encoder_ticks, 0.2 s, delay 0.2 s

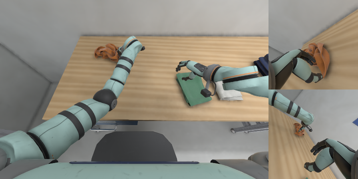R joints 36 94 -40 140 45 -38 69, 429 -225 977, 30 17 -94, 81 47 34, 35, tips 13 16 104, 18 63 105, 3 63 105. L joints 61 -15 6 56 -17 -99 89, 649 72 874, 10 8 -99, -76 -63 -13, 38, tips 13 -14 104, 18 -65 105, 4 -64 105. Torso joints 239. Base. Head 0 53. Camera 133 -2 1347, 50 0 -87, 0 -100 0
2454,3119,1593,3643,2565,1610,2832,35,13,16,104,18,63,105,3,63,105,2740,1876,2115,2686,1860,926,3060,38,13,-14,104,18,-65,105,4,-64,105,239,0,0,2048,2048,2648

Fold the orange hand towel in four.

2453,3115,1590,3641,2563,1611,2831,35,13,15,104,18,64,105,3,64,105,2736,1880,2110,2680,1861,936,3058,38,13,-14,104,18,-64,105,4,-64,105,240,0,0,2048,2048,2648
